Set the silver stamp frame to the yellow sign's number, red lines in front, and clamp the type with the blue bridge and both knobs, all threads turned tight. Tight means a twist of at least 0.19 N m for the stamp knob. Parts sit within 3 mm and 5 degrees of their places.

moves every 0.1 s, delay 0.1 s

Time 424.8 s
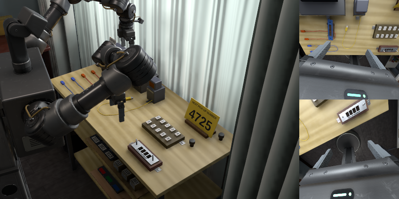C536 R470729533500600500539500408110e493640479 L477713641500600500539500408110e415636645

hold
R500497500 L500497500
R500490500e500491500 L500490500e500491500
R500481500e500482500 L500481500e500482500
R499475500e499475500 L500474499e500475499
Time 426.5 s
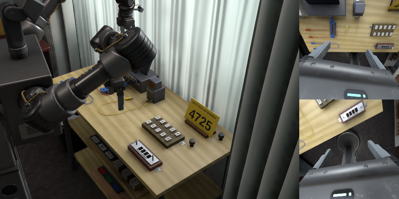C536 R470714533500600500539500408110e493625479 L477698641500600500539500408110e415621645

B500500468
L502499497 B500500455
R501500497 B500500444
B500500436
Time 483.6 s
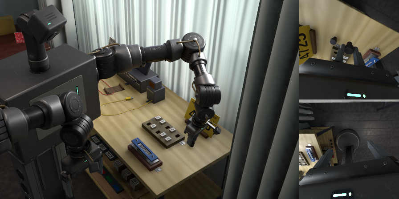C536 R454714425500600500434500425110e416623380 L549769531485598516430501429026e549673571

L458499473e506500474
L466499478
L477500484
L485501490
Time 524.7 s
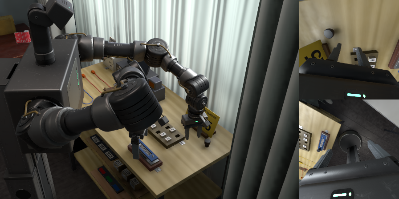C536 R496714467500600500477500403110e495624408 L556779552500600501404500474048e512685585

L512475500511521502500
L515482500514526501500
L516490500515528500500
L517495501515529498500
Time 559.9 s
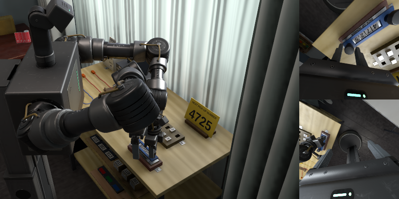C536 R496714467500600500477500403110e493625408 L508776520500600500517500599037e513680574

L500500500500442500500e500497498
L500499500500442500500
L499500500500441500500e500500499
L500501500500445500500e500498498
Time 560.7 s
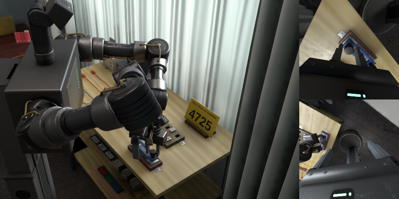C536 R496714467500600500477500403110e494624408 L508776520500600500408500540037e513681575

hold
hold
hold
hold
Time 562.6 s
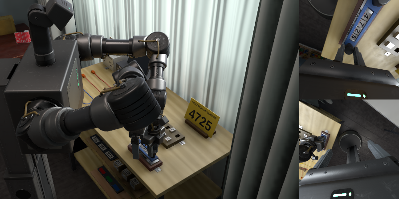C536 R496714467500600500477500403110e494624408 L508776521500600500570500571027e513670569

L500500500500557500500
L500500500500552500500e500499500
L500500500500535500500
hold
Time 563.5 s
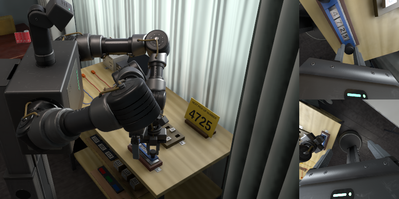C536 R496714467500600500477500403110e494624408 L508776521500600500600500499027e513667567

L500500500500536500500
L500500500500547500500e500502500
L499500500500547500500
L499500500500548500500
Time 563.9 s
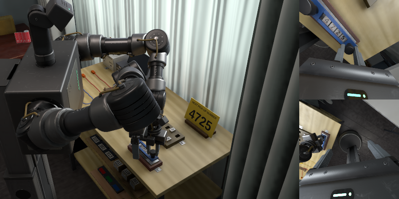C536 R496714467500600500477500403110e494624408 L508776520500600500592500461027e513666566

L499500500500548500500
L499500500500548500500
L499500500500545500500
L499500500500531500500
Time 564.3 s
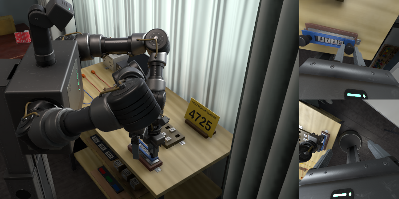C536 R496714467500600500477500403110e494624408 L508776520500600500550500414027e512664565

hold
hold
hold
L499500500500502500515
hold
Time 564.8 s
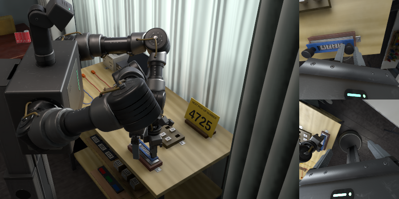C536 R496714467500600500477500403110e494624408 L508776520500600500527500404027e512663564

hold
hold
hold
hold
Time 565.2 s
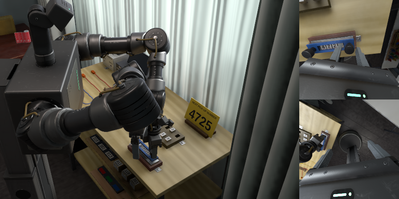C536 R496714467500600500477500403110e494624408 L508776520500600500526500403042e512663564

L501497500
L500491500
L499483502500495500500
L497477504500485500500
L494479508500471500500
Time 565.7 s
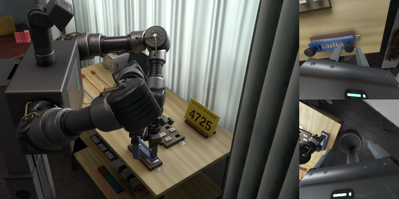C536 R496714467500600500477500403110e494624408 L508773520500600500527500404042e512660564

L492488511500457500500
L490497514500448500500
L489500515500445501500e501507517
L489500515500444500500e501506517
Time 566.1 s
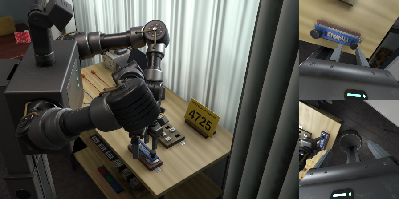C536 R496714467500600500477500403110e494624408 L505767525500600500572500431042e512658571

L490500515500443500500e500504516
L489500514500443500500
L489500514500444500500
L489500514500444500500
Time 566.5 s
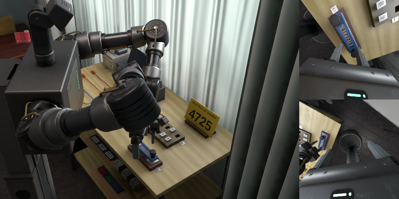C536 R496714467500600500477500403110e494624408 L501767531500600500600500502042e512660578

L490501515500444500500
L490500515500444500500e499503514
L489500514500443500500e499501513
L489500514500443500500e498503511
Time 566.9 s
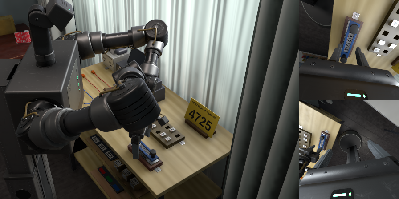C536 R496714467500600500477500403110e494624408 L497767536500600500570500571042e512663584

L489501514500444500500e498504512
L489500514500444500500
L489500515500444501500
L491507513500450501500
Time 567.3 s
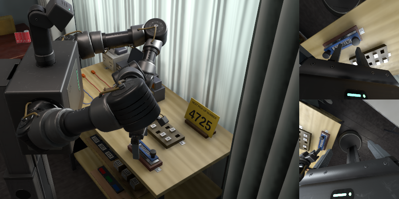C536 R496714467500600500477500403110e494624408 L493767542500600500500500600042e511664589

L493517510501463500500
L495523506501477500500
L498520502500489500500
L500512500500497500481e501509498
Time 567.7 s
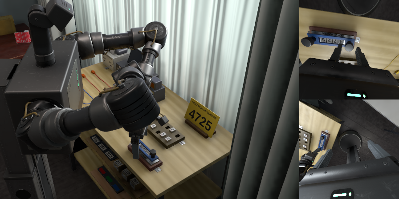C536 R496714467500600500477500403110e494624408 L490773546500600500448500585042e511670593

L500505500
hold
hold
hold
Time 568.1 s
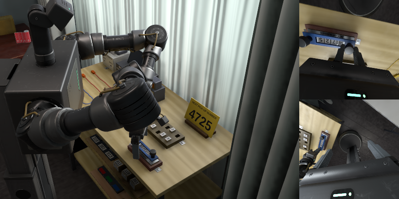C536 R496714467500600500477500403110e494624408 L490776546500600500445500584027e511673592

L500500500500500500495
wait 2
L500500500500522500500
L500500500500544500500
L500500500500557500500e501498497
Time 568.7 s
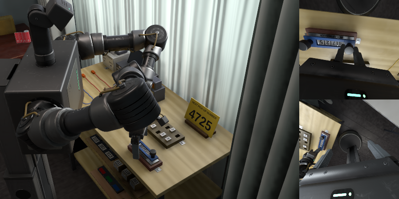C536 R496714467500600500477500403110e494624408 L490776546500600500461500592027e511673592

L500500500500558500500
L500500500500558500500
L500500500500559500500e501498497
L500500500500559500500
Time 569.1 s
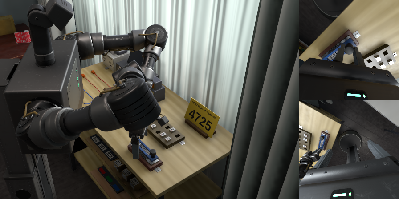C536 R496714467500600500477500403110e494624408 L490776546500600500536500593027e511672592

L500500500500559500500
L500500500500559500500
L500500500500560500500e500497497
L500500500500560500500
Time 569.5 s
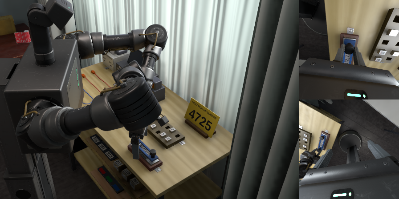C536 R496714467500600500477500403110e494624408 L490776546500600500591500542027e511672592

L500500500500557500500
L500500500500539500504
L500500501500519500500
hold
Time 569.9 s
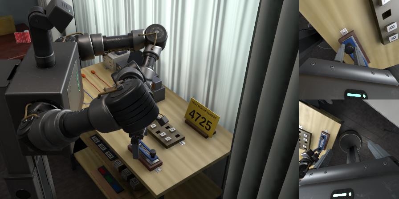C536 R496714467500600500477500403110e493625408 L490776546500600500599500484027e511671591

hold
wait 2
L500500501500504500528
hold
hold
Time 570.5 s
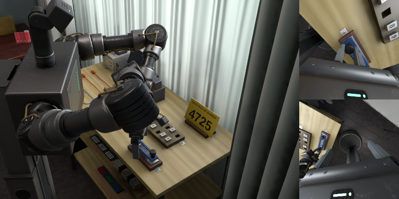C536 R496714467500600500477500403110e493625408 L490776546500600500598500482027e511671591

hold
hold
hold
L500497500
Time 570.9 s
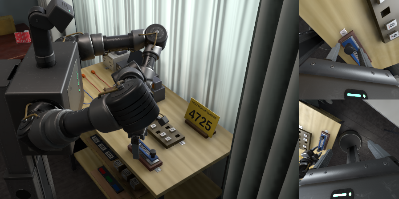C536 R496714467500600500477500403110e493625408 L490776546500600500598500479055e511671592

L500493500
L500486500
L499479500
L500470501
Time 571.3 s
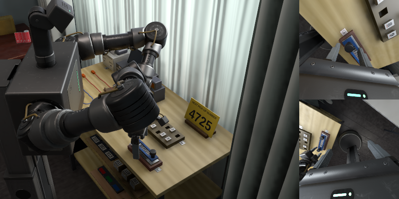C536 R496714467500600500477500403110e493625408 L490772546500600500598500479055e511669592

L500461502
L500457508
L499458517e484458522
L499464524e480464527
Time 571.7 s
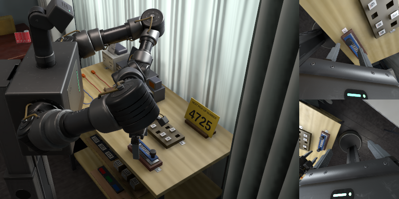C536 R496714467500600500477500403110e493625408 L490757548500600500598500479055e508656595

L499473526
L499483521
L499490514
L500495507
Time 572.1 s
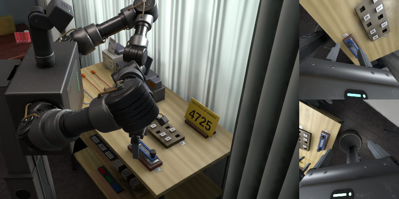C536 R496714467500600500477500403110e493625408 L489747558500600499598500479055e501644607

R500500499 L500498503
hold
hold
hold
hold
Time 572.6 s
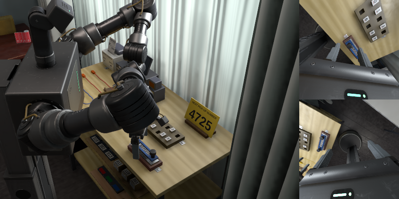C536 R496714467500600500477500403110e493625408 L489746559500600500598500479055e499643609

hold
hold
hold
hold
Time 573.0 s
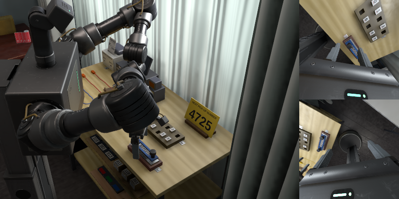C536 R496714467500600500477500403110e493625408 L489746559500600500598500479055e500643609

hold
hold
hold
hold
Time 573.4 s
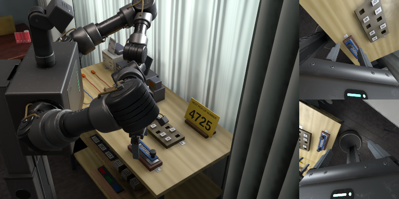C536 R496714467500600500477500403110e493625408 L489746559500600500598500479055e500643609

done
